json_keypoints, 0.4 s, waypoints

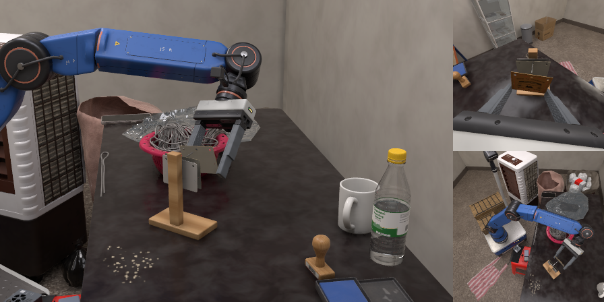R 1030 232 106, 14 -72 -68, -98 -3 -17, 87. Camera 1750 -671 564, -55 76 -34, 81 59 0
{"arm": {"points": [1013.4, 319.0, 187.9, 1083.3, 234.1, 115.9, 977.7, 230.9, 97.1]}}

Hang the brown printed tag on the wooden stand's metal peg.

{"arm": {"points": [1014.0, 314.1, 186.7, 1082.1, 229.2, 114.4, 980.0, 226.1, 96.3]}}
